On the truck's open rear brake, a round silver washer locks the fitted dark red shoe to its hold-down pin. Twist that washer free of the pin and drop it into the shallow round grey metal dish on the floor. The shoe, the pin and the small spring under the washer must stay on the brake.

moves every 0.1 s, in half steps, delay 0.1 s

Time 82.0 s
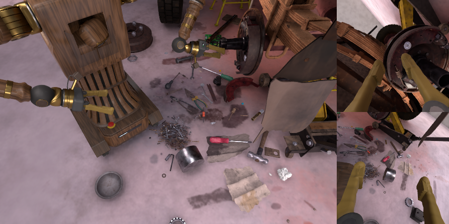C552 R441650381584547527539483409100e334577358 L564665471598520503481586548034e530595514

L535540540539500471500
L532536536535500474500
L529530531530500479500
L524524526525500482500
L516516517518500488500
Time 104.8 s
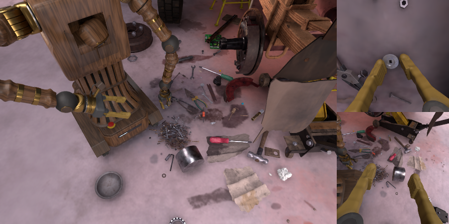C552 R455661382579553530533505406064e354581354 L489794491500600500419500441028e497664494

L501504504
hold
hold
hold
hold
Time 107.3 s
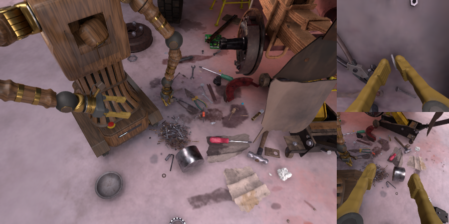C552 R455661382579553530533505406064e354581354 L492790493500600500419500441011e502660497

L498498502500500500489
hold
hold
hold
hold
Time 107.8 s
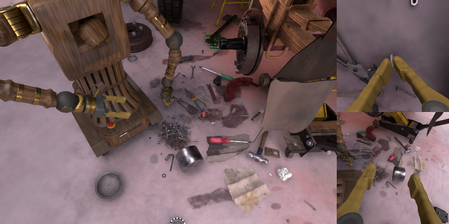C552 R455661382579553530533505406064e354581354 L492790493500600500419500441002e502660497

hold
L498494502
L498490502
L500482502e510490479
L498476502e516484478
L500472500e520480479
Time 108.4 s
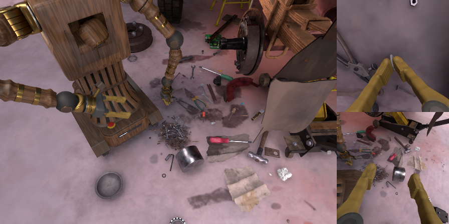C552 R455661382579553530533505406064e354581354 L492788493500600500419500441002e504658496

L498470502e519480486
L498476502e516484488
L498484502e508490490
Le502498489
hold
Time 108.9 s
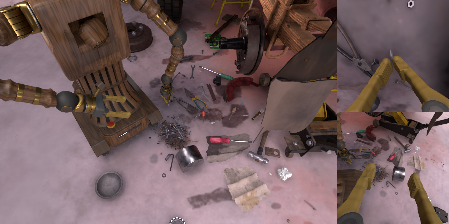C552 R455661382579553530533505406064e354581354 L492784494500600500419500441000e507655496

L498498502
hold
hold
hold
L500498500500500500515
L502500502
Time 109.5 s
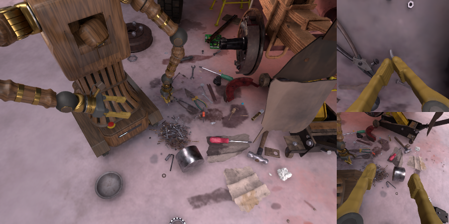C552 R455661382579553530533505406064e354581355 L492784494500600500419500441000e507655496

L502504502
L500510502
L498520500
L498528500500500498500
L498530500
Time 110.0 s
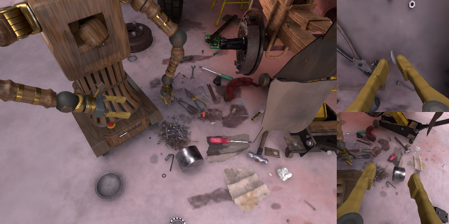C552 R455661382579553530533505406064e354581355 L493786494500600500419500441015e505657496

L500526502
L500518500
hold
hold
L498500502
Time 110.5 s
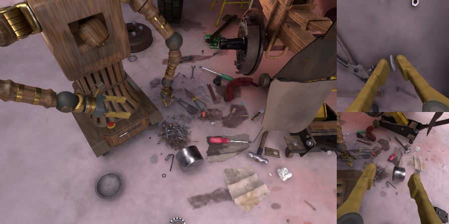C552 R455661382579553530533505406064e354581355 L493790493500600500419500441015e502660496

hold
L498498502500500500485
L498498502
hold
hold
hold
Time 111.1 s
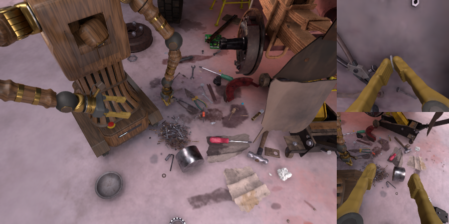C552 R455661382579553530533505406064e354581355 L493791493500600500419500441002e501661496

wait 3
L498494502
L498490502
L500480502
L500472502
L500466502
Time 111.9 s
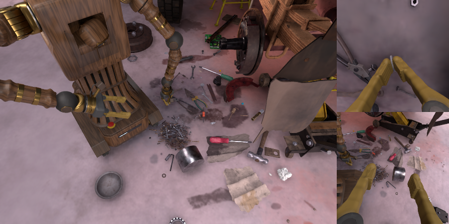C552 R455661382579553530533505406064e354581355 L493789493500600500419500441002e504659496

L498462502
L498466502
L498470502
hold
hold
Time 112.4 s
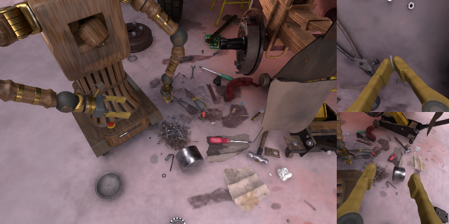C552 R455661382579553530533505406064e354581355 L493782494500600500419500441002e509653496

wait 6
L500500500
hold
hold
hold
L502482500
L503466497
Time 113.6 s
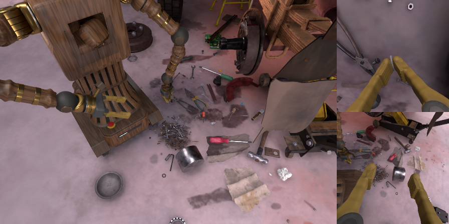C552 R455661382579553530533505406064e354581355 L493782493500600500419500441002e509653496

L507440494
L509422494
L516400488
L521384481500498502500e559400481
L524372470498492509500e560384483
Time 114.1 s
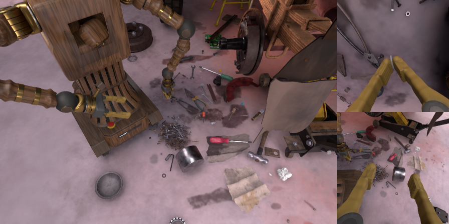C552 R455661382579553530533505406064e354581354 L496764490500600500419500441002e519640497

R497500507 L527368462496484517500e556374486
R488504501 L528368451493478526500e548370484
R476510493498500498497 L526372441492472530500e537368472
R461514482496500499500 L525376427491470533500
R449520472494500499495 L520382414491468535500
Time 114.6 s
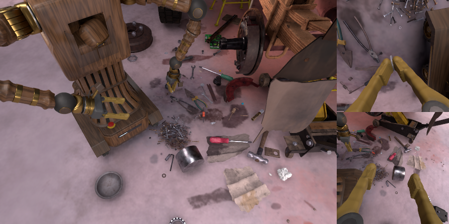C552 R452662380580553530533504406061e353580355 L501741481486599494429486431002e529614496

R437524462492500500500 L516392403490468537500
R429530456492500500500 L510400392490466537500
R424532453491500498500 L499410382490466537500
R422534451491500498495 L489418373489466535500
R422536451491500498500 L474430369489468535500
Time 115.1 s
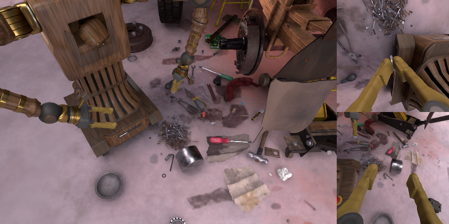C552 R437668370580553527533498406054e345579355 L502720456463591480456464418002e528596484

R422538451490498500497 L464440369489468535500
R422540451490498500500 L453450367489470533500
R424540449490498500497 L443458369489470533500
R424542451489498498500 L434466371490472531500e481526449
R424544451487498499496 L426472375490472531500e482538453
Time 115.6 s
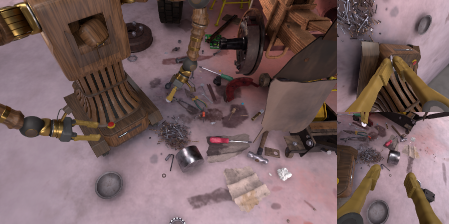C552 R423676361580554525534492406048e339580356 L493712433450580467480452414002e525594473

R426546450487498499500 L420478376490474529500
R426548450485498499496 L413482380489474527500
R428550452485496499500 L409486382491474526500
R430552452485496499494 L406490387491474526500
R435558453483496497500e510552490 L403494390491476524500
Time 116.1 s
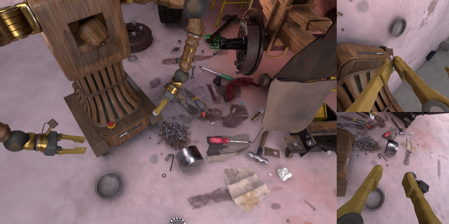C552 R408687350580556521537482409034e334586356 L475708406442566452507446416002e521603466

R437562454481498498494e507556492 L399496393491476524500
R443566455479496498500 L398498395491476524500
R450572458477496497490 L394502398493476524500
R461578461472496496500 L393502400493476524500
R472584467469496497500 L389504403493478524500
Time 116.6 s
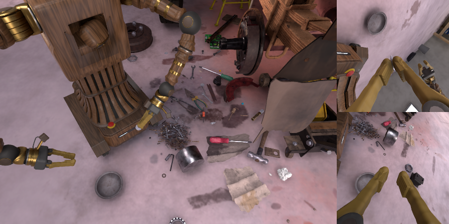C552 R398699342581556516538469413018e333597355 L457708386440555441527445421002e515619460

R489586476464494495500 L388506407492480522500
R507582486464494495500 L387508410494482518500
R526574498466494495500 L385512412496488511500
R539564508471496496497 L385514414
R547548517479496498500 L391516419
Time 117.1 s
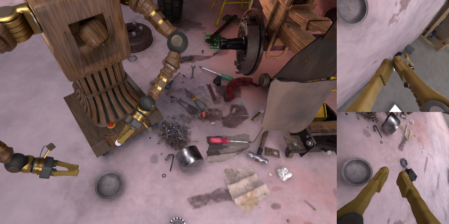C552 R401717339583556506541448425015e334613356 L433710365441545433542446427002e501636452

R547536521 L398514424
R543520519 L410514435
R532512518 L425512446
R521504512 L443510461
L460506474
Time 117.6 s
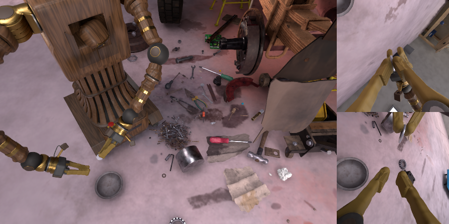C552 R408721342583556505541445427015e338619356 L418714353441545433542446427002e480638439

L475502489
hold
L495498505
R498498502
hold
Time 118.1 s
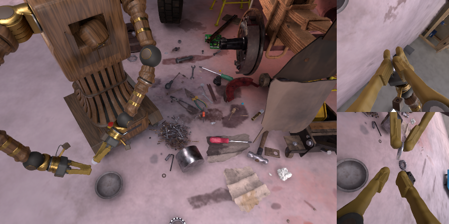C552 R409721342583556505541445427015e338619356 L415714350441546433541446427002e475638437

hold
hold
hold
R497496503
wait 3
R506494509
R512490516
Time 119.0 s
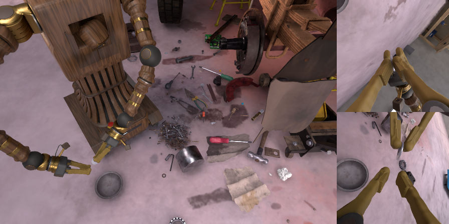C552 R408721342583556505541445427015e338619356 L415714350441546433541446427002e475638437

R519486521
R520484524
R519486522
R517488521
R514490516
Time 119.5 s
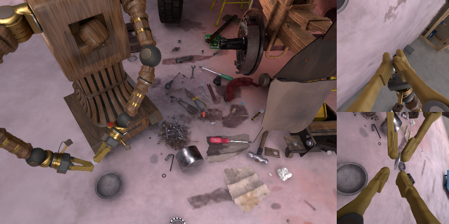C552 R412718346583556505541445427015e337617356 L415714350441546433541446427002e475638437

hold
hold
R501496504
hold
R501498504498500500485
hold
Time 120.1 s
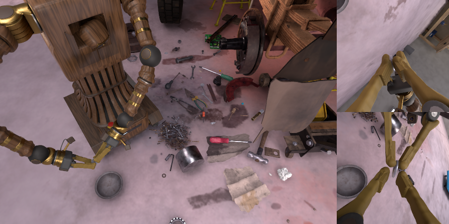C552 R413717347583556505541445427015e337617356 L415714350441546433541446427002e475638437

hold
R498498502
hold
hold
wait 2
L497494507500498500518
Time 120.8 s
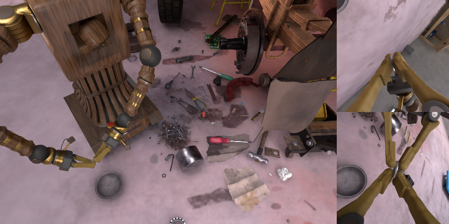C552 R414717347583556504541445427002e336617356 L415714350441546433541446427002e475639437

hold
hold
hold
hold
hold
hold
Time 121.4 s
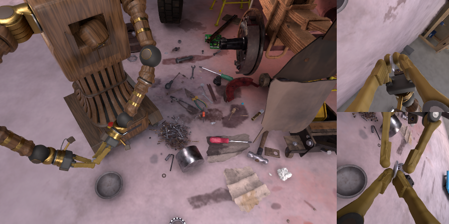C552 R413717347583556504541445427002e336617356 L415714350441546433542446427024e475639437

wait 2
Re495520507 L498496509
Re477532515
Re464540522
Re468540521
Re474538520 L498496509
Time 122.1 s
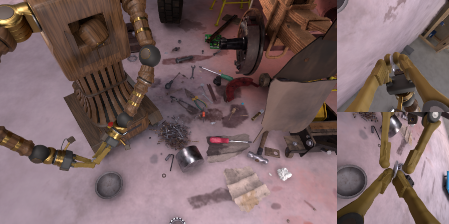C552 R414718347582556505542445427002e329621359 L415714350441545433542446427024e475638437

Re479536519
Re483534518
Re489534517
Re490532519
Re492532518
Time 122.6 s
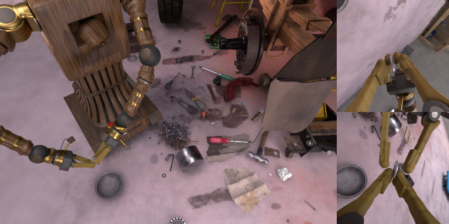C552 R414717347582556504541445427002e323627364 L415714350441546433542446427024e475638437

R496506499 L503492514
R493518495 L508490519
R490530492498504502500 L516482529
R490538490495506507500 L521476539e552502524
R488548492493510516500 L529468551e572508542
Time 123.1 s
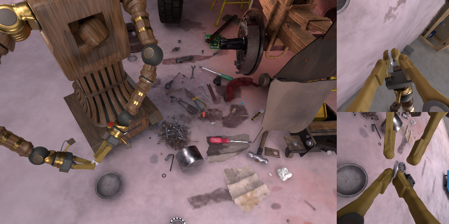C552 R412722346582557503541445427002e322631366 L417713353442546433542446427024e480639440

R490556492489514523500 L535460560500502500500e582514558
R491572494486518530500 L541452567
R491586496484522532500 L541448569
R492598500483524534500 L539452565e565526582
R495606503481524537500 L533456558
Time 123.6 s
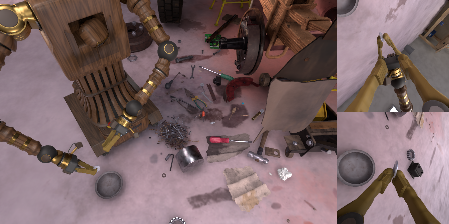C552 R411736344570571488543446427002e325639369 L427706363442546433541446426024e496647458

R497612505481524537500 L523464548
R497614507481524537500 L514470538
R500616508481524537500 L506478529498500500500
R500616508481524537500 L503482522
R502610508483524534500
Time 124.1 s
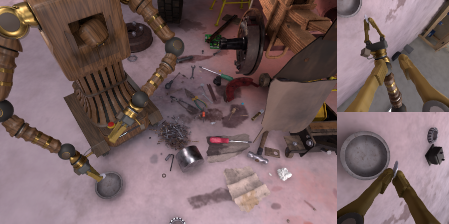C552 R411759345547583469544448427002e337656379 L432701370442546433541446427024e502649467

R500602508484522532500
R500586508487516525500
R498574511491510516500
R500556508
R498540509499502504500
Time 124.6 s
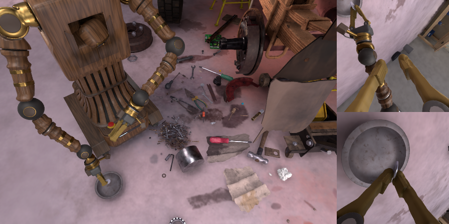C552 R411778345530586459544449426002e357667390 L433701370442546433542446427024e502649468

R496522509
hold
R495500507
hold
R497496507
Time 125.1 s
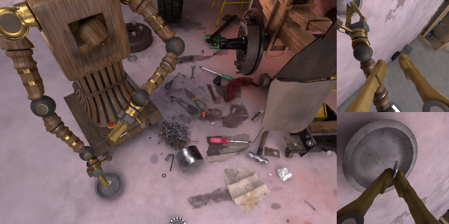C552 R411781346529586459545450426002e363669394 L433701370442546433542446427024e502649468

hold
hold
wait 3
R497494505
hold
hold
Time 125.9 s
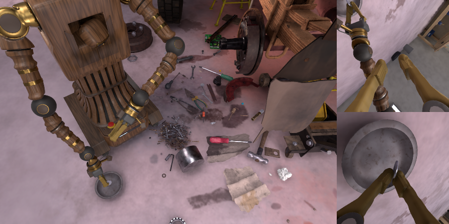C552 R411781346529586459545450426002e363669394 L433701370442546433542446427024e502649468

hold
R497494507500500500522
hold
hold
hold
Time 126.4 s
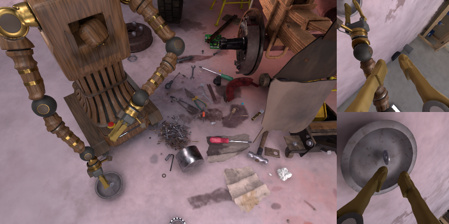C552 R411781345529586459545450426028e363669394 L433701370442546433542446427024e502649468

hold
R495488505
R493476508
R492456510
R489434517
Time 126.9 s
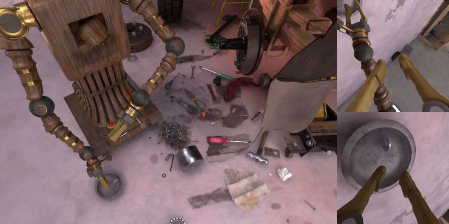C552 R411777346529586458544449426028e358667391 L433701370442546433542446427024e502649468

R484412522
R481396527
R481396527
R485408524
R488432519
